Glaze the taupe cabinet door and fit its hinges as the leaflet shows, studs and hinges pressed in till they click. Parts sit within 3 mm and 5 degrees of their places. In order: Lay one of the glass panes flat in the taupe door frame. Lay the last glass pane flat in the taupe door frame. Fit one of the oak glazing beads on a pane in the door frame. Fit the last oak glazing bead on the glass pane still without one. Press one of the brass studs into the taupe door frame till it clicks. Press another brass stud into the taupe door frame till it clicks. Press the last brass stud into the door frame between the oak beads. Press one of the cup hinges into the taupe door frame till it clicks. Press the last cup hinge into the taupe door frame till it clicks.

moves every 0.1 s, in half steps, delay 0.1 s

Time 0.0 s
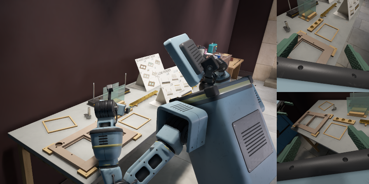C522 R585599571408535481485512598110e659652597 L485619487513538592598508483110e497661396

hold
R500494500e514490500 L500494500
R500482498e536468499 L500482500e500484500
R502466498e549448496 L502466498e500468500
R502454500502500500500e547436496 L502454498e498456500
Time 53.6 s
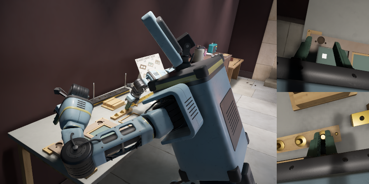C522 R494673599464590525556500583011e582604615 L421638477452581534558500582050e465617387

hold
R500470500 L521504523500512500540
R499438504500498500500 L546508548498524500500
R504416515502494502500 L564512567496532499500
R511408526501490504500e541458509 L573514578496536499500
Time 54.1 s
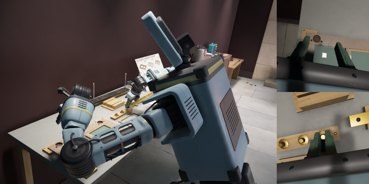C522 R494664599463590524555500584011e585600616 L427639484456581539567501574073e464619392

R518408537503486504500e551458509 L578514583498538500500
R519414543503484506500 L580514581498540500500
R517432539503486506500 L578516581496540499500
R513452528503490504500 L578514581496540499500
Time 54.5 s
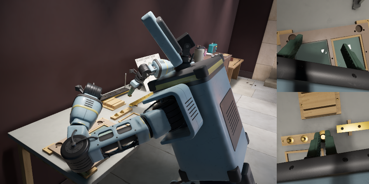C522 R498644607456587522546500589011e597593618 L444642502469582548586502552090e460624405

R506476515 L579516579496540498500e489510567
R501492504 L577516578498540498500
R500500500500500500500 L577514578498538500500
L579514577496538499500
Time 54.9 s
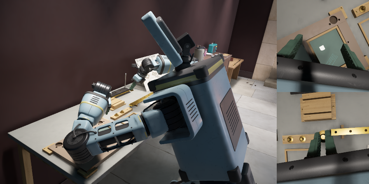C522 R499640610455586522543500590011e599592618 L461645519486583553597502523090e459627421

L579514577496540499500
L579516577498540500500
L577516576498540500500
L577514576496538499500
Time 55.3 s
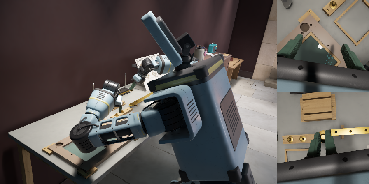C522 R499640610455586522543500590011e599592618 L479649537502585553600502493090e461628440

L577514574496538499500
R500500502 L577514574498540500500
L575514574498538500500
L572514570498536500500
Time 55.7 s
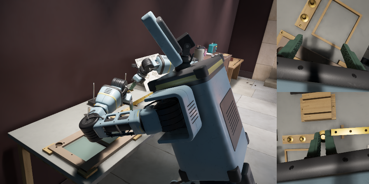C522 R499640610455586522543500590011e599592618 L496652553518586548593501463090e467628459

L559512556498530500500
L541508540498520500500
L522504521500510500500
hold
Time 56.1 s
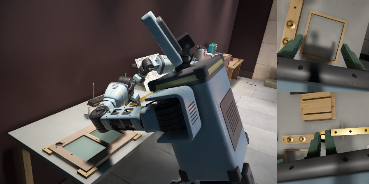C522 R499640610455586522543500590011e599592618 L508654564527587542584500446090e472626470

hold
hold
hold
hold
L498500498
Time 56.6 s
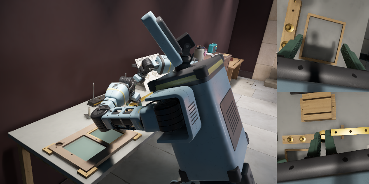C522 R499640610455586522543500590011e599592618 L508654565527587542584500445090e472626470

hold
L498500500
hold
hold
hold
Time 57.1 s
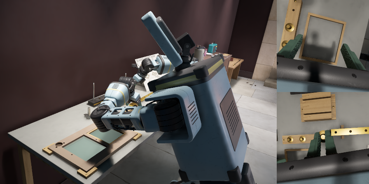C522 R499640610455586522543500590011e599592618 L508654564527587542584500445090e472626470

L506522503500502500506
L513546508
L517564510500502500500
L519572510500502500500
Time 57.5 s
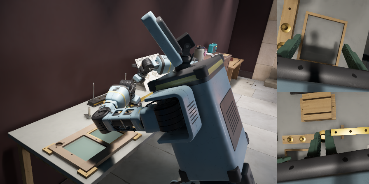C522 R499640610455586522543500590011e599592618 L510662566528587542583500444096e475630470

L515570508
L509560505
L502546502
L500534500500502500514
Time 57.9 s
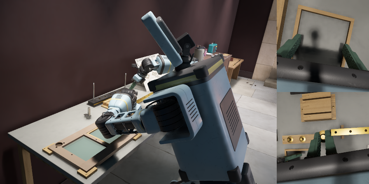C522 R499640610455586522543500590011e599592618 L513676567528587541583500444096e478636470

L500518500
hold
hold
R500500500
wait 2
L500474500
